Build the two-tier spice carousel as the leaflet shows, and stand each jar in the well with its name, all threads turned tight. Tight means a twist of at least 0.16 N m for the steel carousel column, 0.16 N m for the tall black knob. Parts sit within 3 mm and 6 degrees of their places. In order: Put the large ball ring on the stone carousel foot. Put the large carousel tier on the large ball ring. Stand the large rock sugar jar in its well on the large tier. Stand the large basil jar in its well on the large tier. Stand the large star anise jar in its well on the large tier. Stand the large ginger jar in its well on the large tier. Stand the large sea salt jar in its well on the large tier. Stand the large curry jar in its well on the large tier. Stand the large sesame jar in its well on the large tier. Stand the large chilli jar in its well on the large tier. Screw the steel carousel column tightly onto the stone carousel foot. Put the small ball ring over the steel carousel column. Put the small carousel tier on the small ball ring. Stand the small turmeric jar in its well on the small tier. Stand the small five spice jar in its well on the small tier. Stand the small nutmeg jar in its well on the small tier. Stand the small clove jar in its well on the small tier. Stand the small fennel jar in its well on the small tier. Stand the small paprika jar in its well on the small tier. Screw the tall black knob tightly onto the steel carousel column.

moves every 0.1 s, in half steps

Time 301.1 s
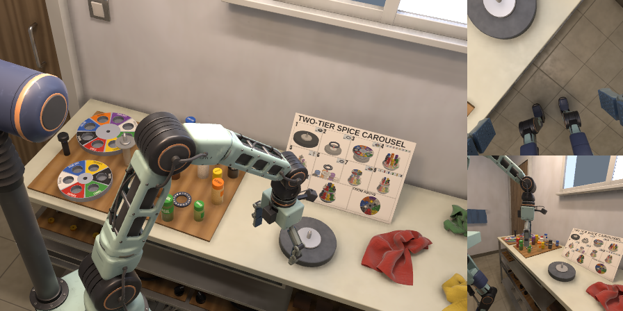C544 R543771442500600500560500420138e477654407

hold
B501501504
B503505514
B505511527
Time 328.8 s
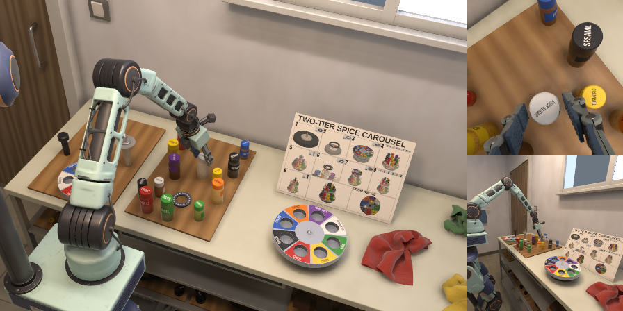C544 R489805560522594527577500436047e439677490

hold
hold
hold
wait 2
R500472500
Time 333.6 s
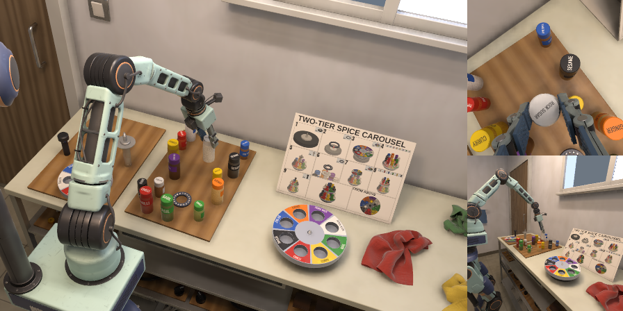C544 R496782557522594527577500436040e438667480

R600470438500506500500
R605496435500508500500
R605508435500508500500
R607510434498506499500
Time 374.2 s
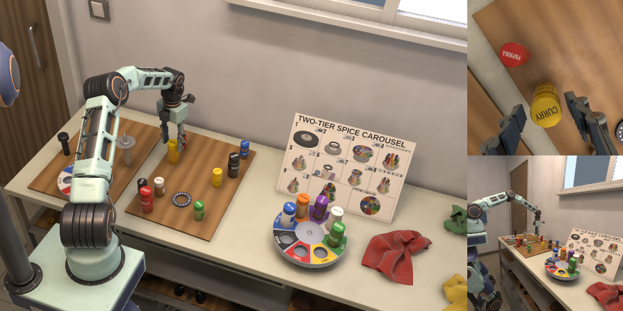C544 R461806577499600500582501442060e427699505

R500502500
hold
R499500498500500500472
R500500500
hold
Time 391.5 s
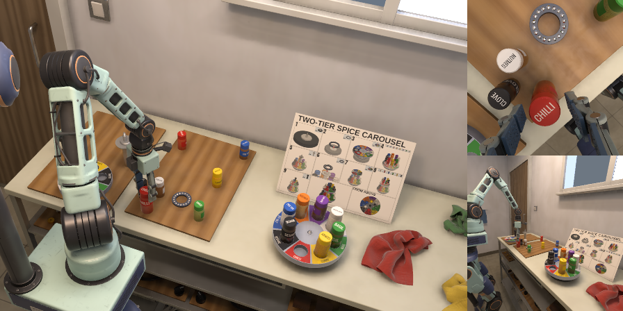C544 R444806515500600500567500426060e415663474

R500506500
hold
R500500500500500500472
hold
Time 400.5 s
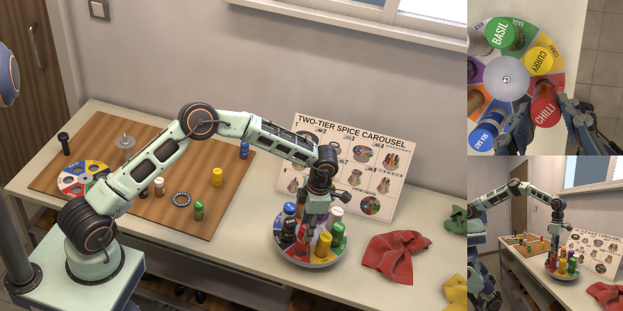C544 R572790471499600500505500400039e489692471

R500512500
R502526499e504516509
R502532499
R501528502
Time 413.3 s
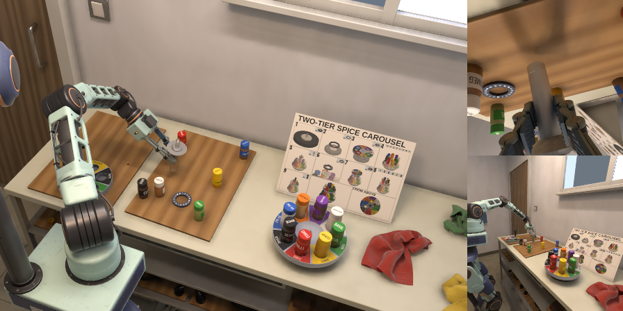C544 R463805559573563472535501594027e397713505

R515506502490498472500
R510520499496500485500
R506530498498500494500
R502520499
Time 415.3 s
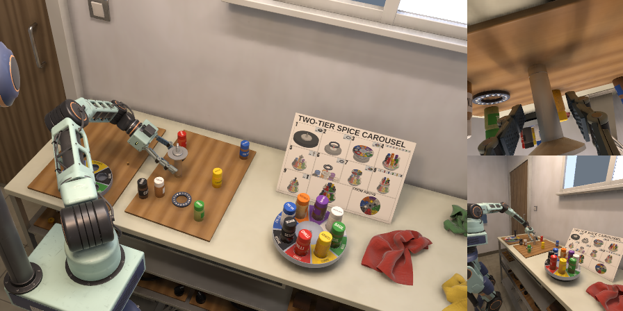C544 R465814559579554470535501594070e396727508

hold
hold
hold
R489492505500500500514
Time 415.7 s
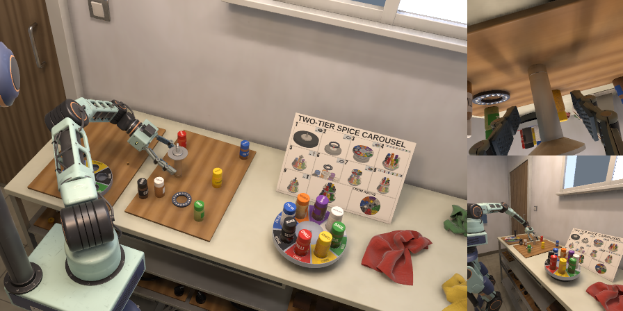C544 R465814559579554470535501594078e396727508

R472478512
R458466515
R453456517
R460456515503500510500
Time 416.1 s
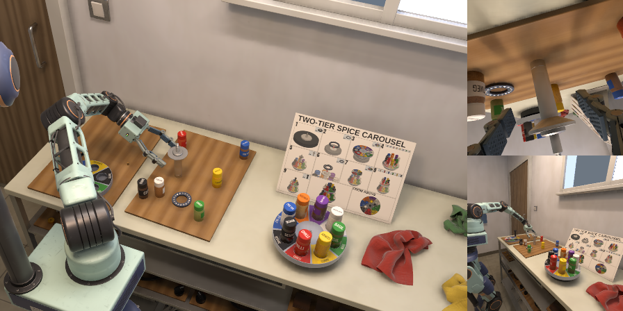C544 R456806562578555471535501594090e394725507

R481464507509498525500
R501470498512496536500
R509470496514496544500e537388476
R511470495515496548500
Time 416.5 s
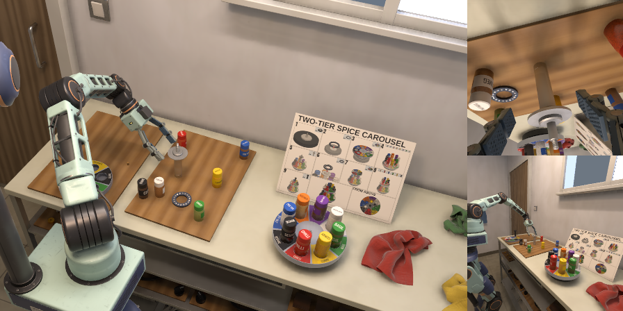C544 R456799562560578479531502595090e398704503

R515468494515496548500
R515466494515496548500
R515464494515498548500
R515468494515498548500
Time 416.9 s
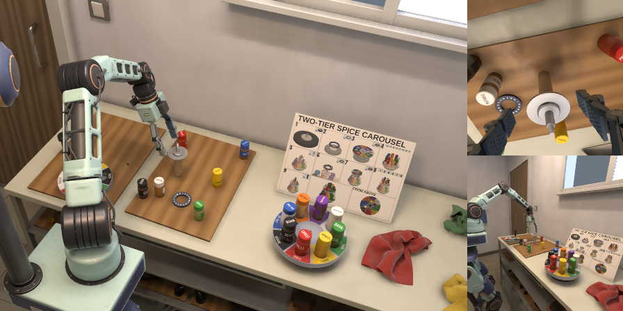C544 R459791561528595490528501596090e415683495

R515472494515496548500
R519480493513496542500
R525494491510498530500
R528512488505498519500
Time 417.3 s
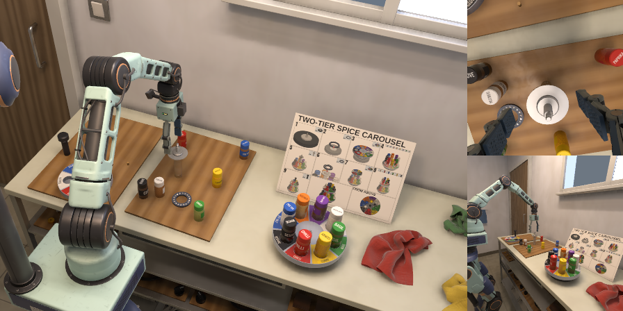C544 R463788559502600499525500597090e433675489

R528526488
R523528492501500502500
R512514497
hold
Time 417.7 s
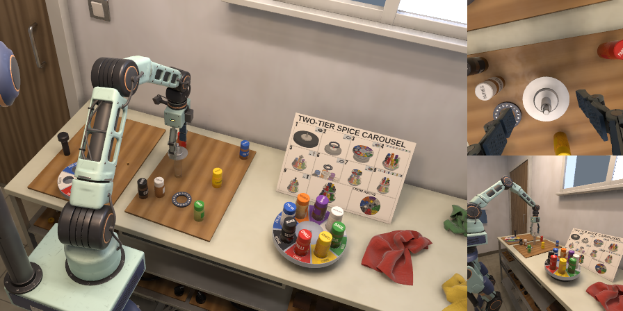C544 R467792558499600500525500597090e438676489

hold
hold
R497516503
R495532505
R497538505e496520518
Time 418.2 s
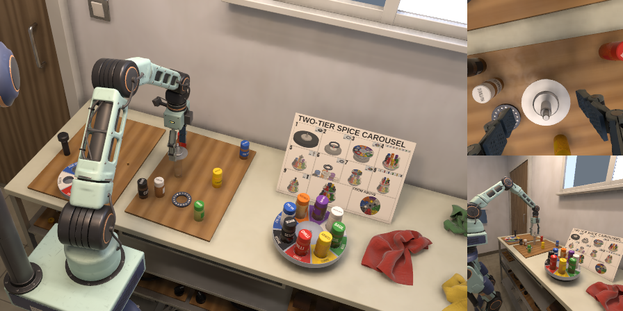C544 R467796558500600500525500597090e438678491

R500532500
R500518500
hold
hold
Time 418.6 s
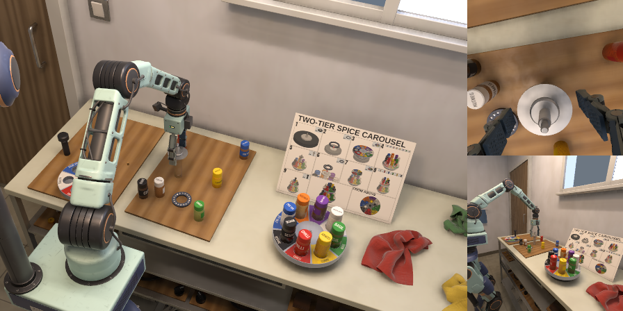C544 R467800559500600500525500597090e438680493

R499500498500500500472
hold
hold
hold
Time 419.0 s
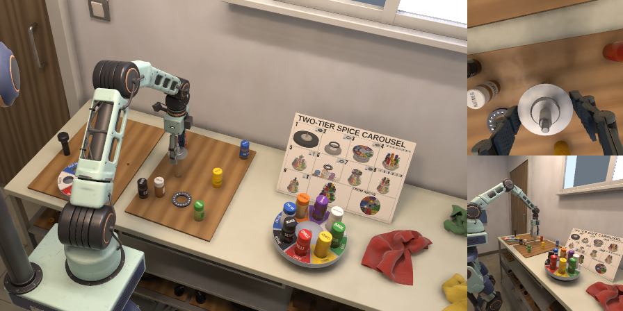C544 R467800559500600500525500597071e438680493

hold
hold
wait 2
R502472499
R509442494
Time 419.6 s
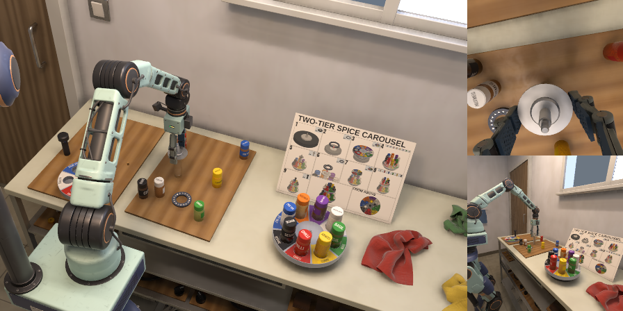C544 R467800558500600499525501597070e438679492

R536424478500496500500
R563424458500490500500
R585442445501486502500
R595460436501484502500
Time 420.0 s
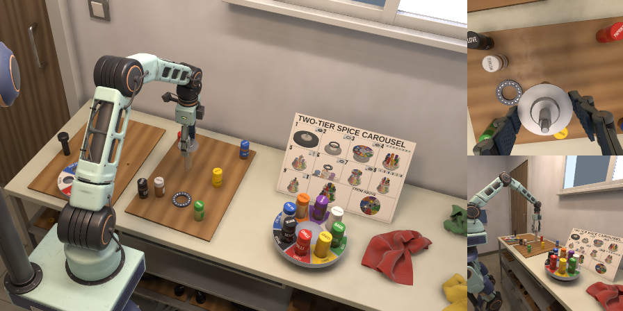C544 R479783551499600500518500598070e443671483

R600468432498482501500e539482467
R602466432498482499500e535486470
R599466435499484498500e537490469
R600468434499484498500e540492471
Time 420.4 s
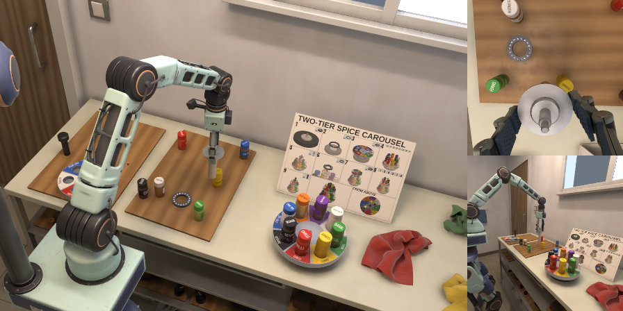C544 R501776536499600500505500600070e452667475

R602466434500482500500e542496472
R602468432500482500500
R600468432500484500500
R602466432499484498500
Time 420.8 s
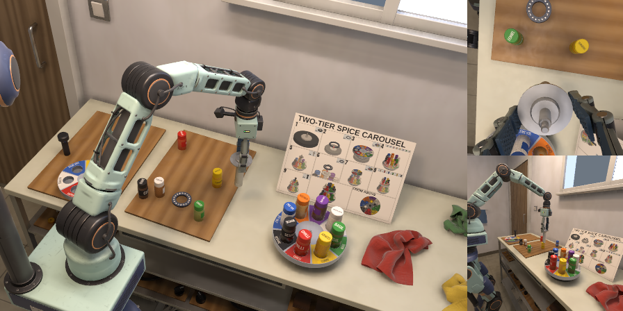C544 R524769521499600500492500600070e462667469

R599468435499484498500
R600468434499484498500
R600468434500484500500
R602468432500482500500
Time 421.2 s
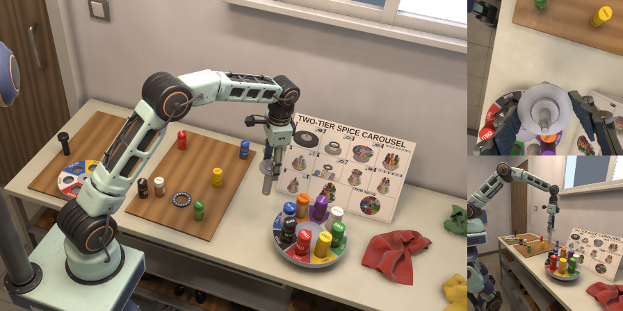C544 R546762507499600500479500598070e474671464

R597470435499482498500
R590476441499484498500e567536457
R585498445499484498500e583544432
R587524444502486499500e589558421
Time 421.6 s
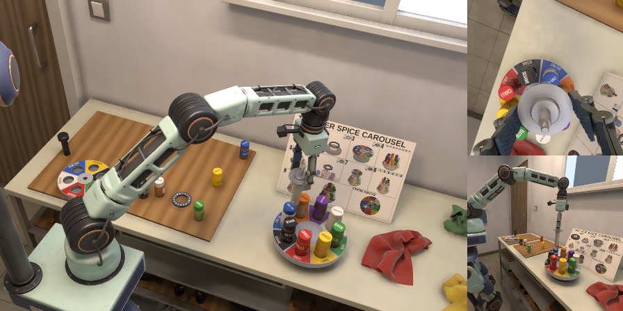C544 R567758493499600498466501594070e490680454

R565556458502490499500e569556438
R535590476e541542468
R511596495e520528491
R501574502e508516500
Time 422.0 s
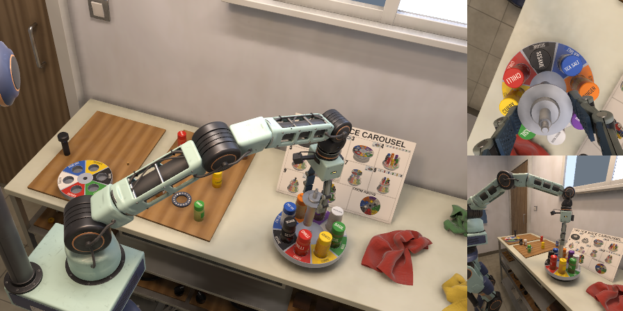C544 R577773487499600499462500593070e501691446

R498544501
hold
hold
R498498501
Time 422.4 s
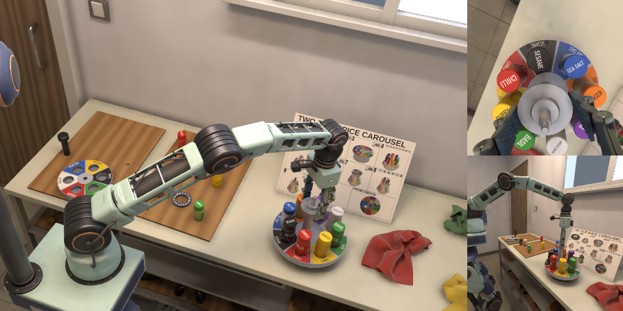C544 R577781487499600499462500592070e502692446

hold
R505500503
R514502507
R519504508
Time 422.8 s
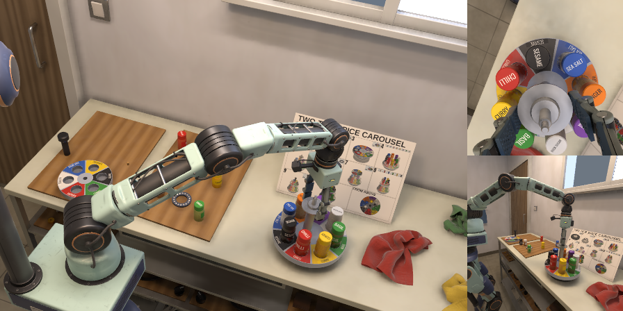C544 R578782488499600499462500593070e503694447

R519504508
R512504505
R505506503501500498505
R502506501
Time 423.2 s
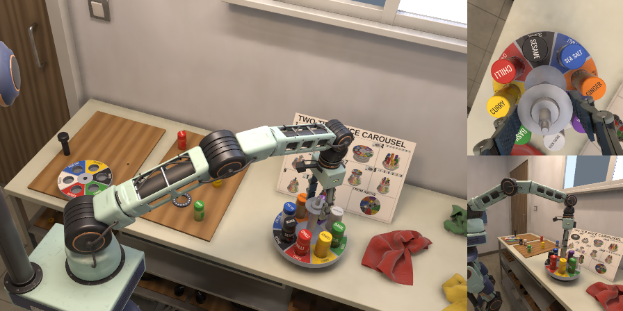C544 R581783489499600499462500592070e504698448

R500506500500500500500
R500510500
R500514500
R500510500
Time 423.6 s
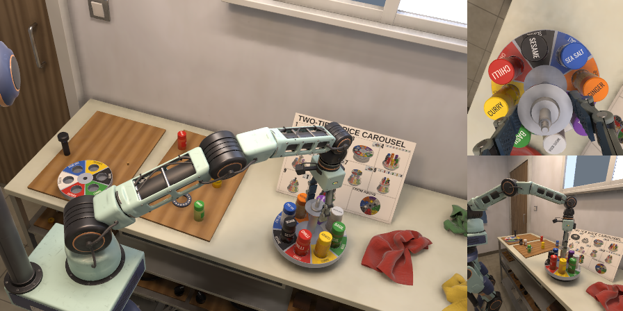C544 R581785489499600499462500592070e505699449

hold
hold
R499502502500550500500
R499502502500600500500
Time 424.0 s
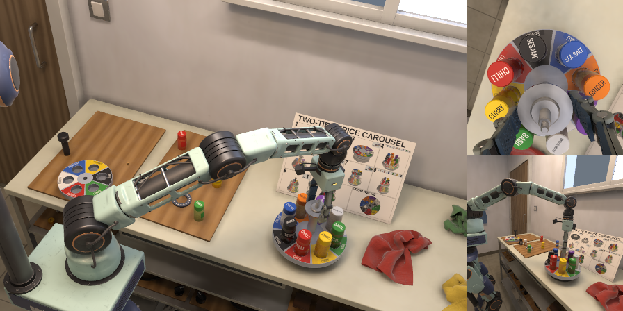C544 R581786489500600499476500597070e505699449

R499502502500616500500
R499502502500616500500
R499502502499616498500
R499502502499616498500
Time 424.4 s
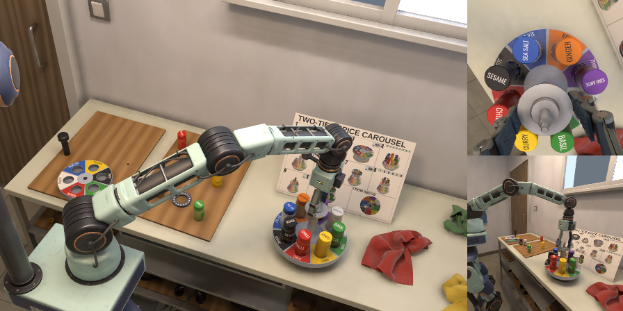C544 R581786489499600499562501579070e503698452

R501502502500616500500
R501502502500620500500
R499502502499618498500
R499502502499618498500
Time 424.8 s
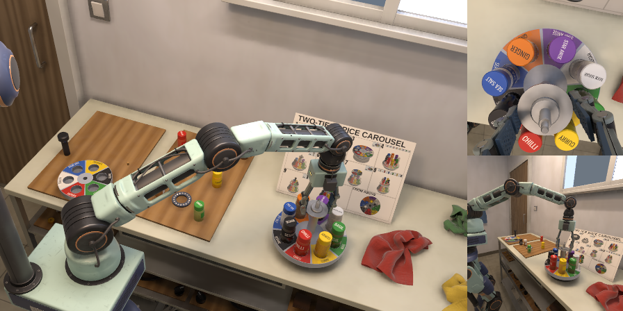C544 R581786489499600500599501513070e502699456

R501502502499618498500
R501502502499616498500
R501502502499616498500
R501502502499618498500
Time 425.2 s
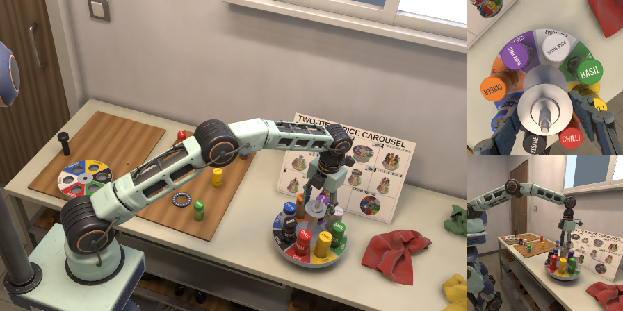C544 R581786489499600500564501423070e501699459

R501502502498618499500
R501502502498616499500
R501502502498616499500
R501500502498618499500
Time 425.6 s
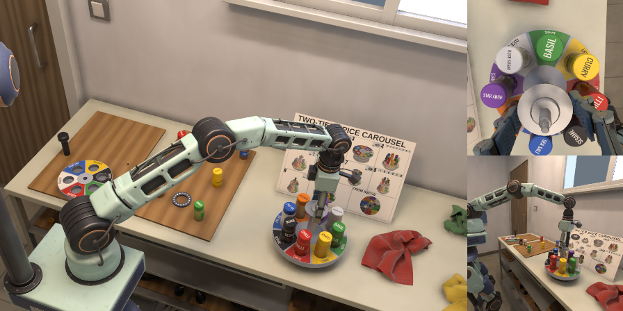C544 R581786489499600500479500402070e499699463

R501500502498616501500
R501500502500616500500
R501500502498618501500
R501500502498618499500
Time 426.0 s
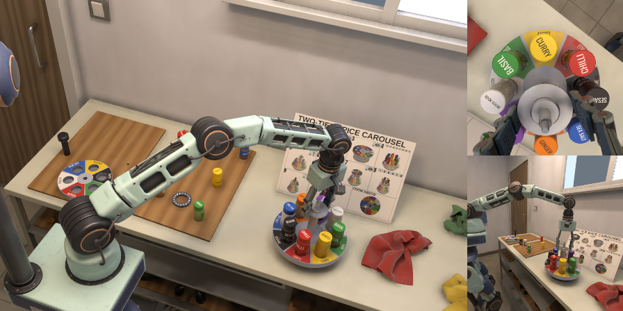C544 R581786489499600500410499456070e498701466

R501500502499616498500
R501500502499618498500
R501500502499618498500
R501500502499618498500
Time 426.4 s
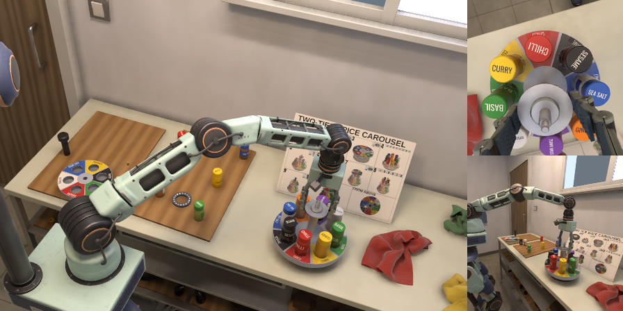C544 R581786489499600500405499531070e497703469

R499500502499618498500
R499500502498610499500
R499500502498566499500
R499500502498524499500
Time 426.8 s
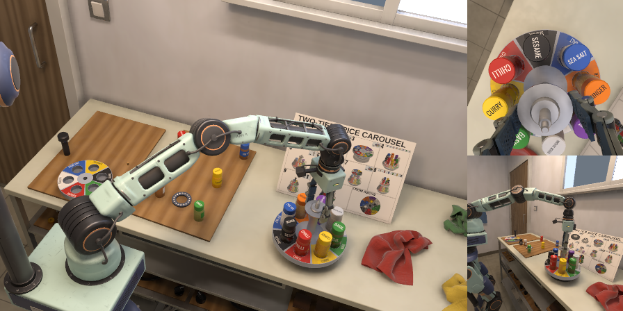C544 R581787489499600500459499591070e496704471

hold
hold
R499502502498498501511
hold
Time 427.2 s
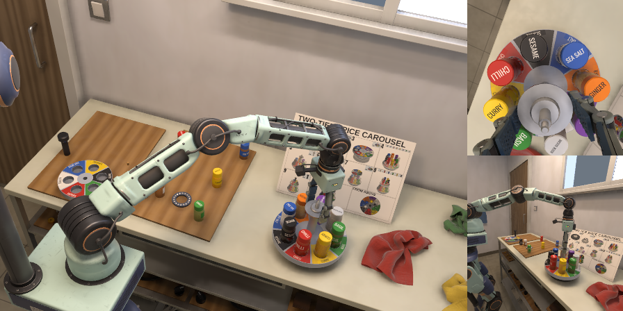C544 R581787489499600500464500593070e496704471

hold
hold
R501500498500492500500
R502500499500450500500
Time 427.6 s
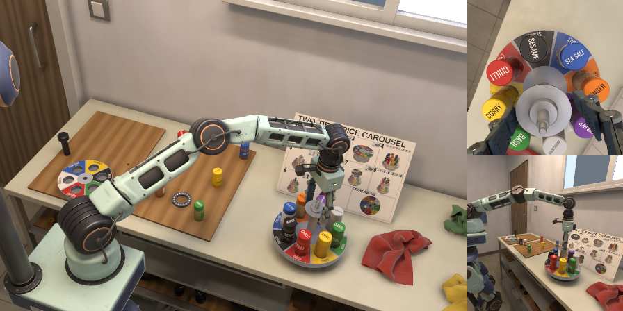C544 R581787489499600500461500592081e496704471

R500500500500406500500
R499500498500384500500
R499500498501384502500
R500500500501382502500
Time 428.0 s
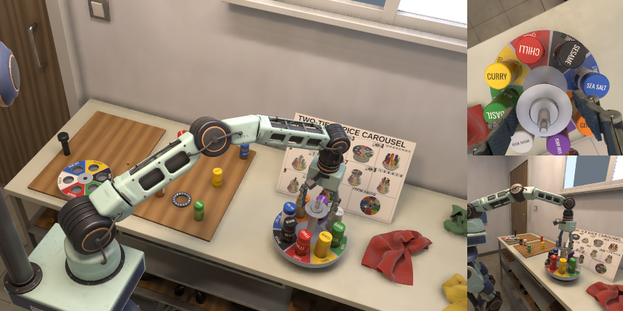C544 R581787489499600499407499536081e497702469

R500500500500384500500
R500498500500384500500
R500500500501384502500
R502500499501382502500
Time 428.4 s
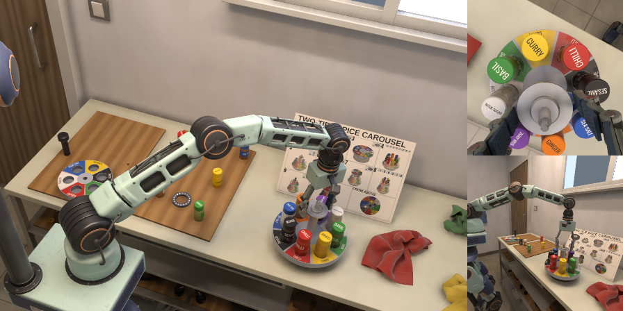C544 R581787489500600499414499450081e498700465

R500500500501382502500
R500500500501384502500
R500500500501384502500
R500500500500382500500
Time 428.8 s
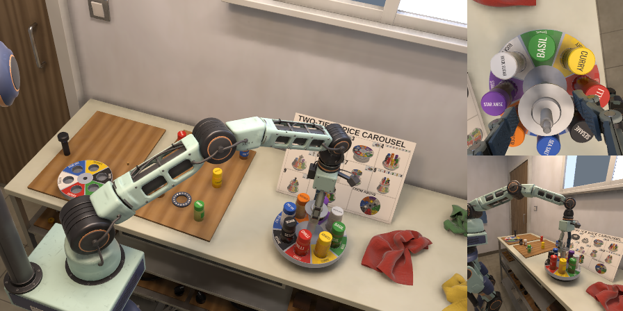C544 R581787489499600499475499403081e500700462

R500500500500382500500
R499500498501384502500
R500500500501382502500
R500500500501382502500
